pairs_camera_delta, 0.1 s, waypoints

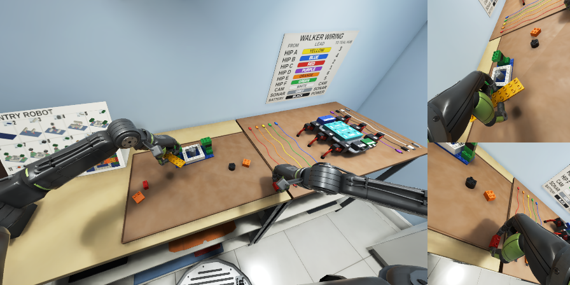R 259 172 582, 0 73 68, -16 -67 72, 16, tips 15 24 124, 16 65 125, 7 45 63, -10 42 56, -22 42 51. L -173 66 579, -1 73 68, -56 56 -61, 16, tips 18 -26 107, 17 -68 107, 6 -45 63, -10 -43 56, -22 -42 51. Base. Camera 548, 0 -73 -68

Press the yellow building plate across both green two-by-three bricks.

R: position x=+0 y=+0 z=+1 rotation rx=+0.0 ry=+0.2 rz=+0.8 grip=-15 thumb thumb_x=+2 thumb_y=+15 thumb_z=-3 index index_x=+2 index_y=-11 index_z=-3 middle middle_x=+0 middle_y=+0 middle_z=+0 ring ring_x=+0 ring_y=+0 ring_z=+0 little little_x=+1 little_y=-2 little_z=+2 | L: position x=+25 y=-28 z=+18 rotation rx=-0.1 ry=-11.7 rz=-10.9 grip=-15 thumb thumb_x=+1 thumb_y=-8 thumb_z=-3 index index_x=+1 index_y=+8 index_z=-3 middle middle_x=+0 middle_y=+1 middle_z=+1 ring ring_x=+0 ring_y=+0 ring_z=+0 little little_x=+1 little_y=+1 little_z=+1 | base forward=+0 left=+0 turn_left=+0.0
